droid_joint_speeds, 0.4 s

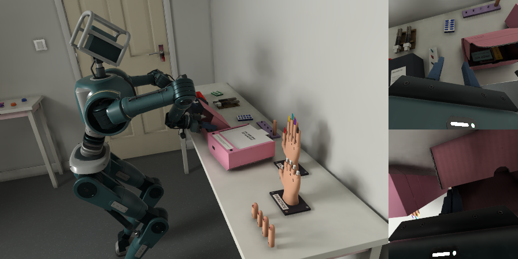R joints 106 17 -133 124 -163 89 135, 501 -86 84, 94 -3 -33, 5 100 3, 1. L joints 78 42 -76 135 38 -97 58, 458 124 146, 75 -1 -66, -29 -90 -31, 44. Torso joints 282. Base. Camera 203 -1317 662, 15 90 -42, 98 -20 -9

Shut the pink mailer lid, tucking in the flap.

[0.00, 0.00, 0.00, 0.00, 0.00, 0.00, 0.00, 1.00, 0.30, -0.04, 0.11, -0.31, 0.61, 0.04, -0.86, 0.60, 0.000, 0.000, 0.000, 0.000]
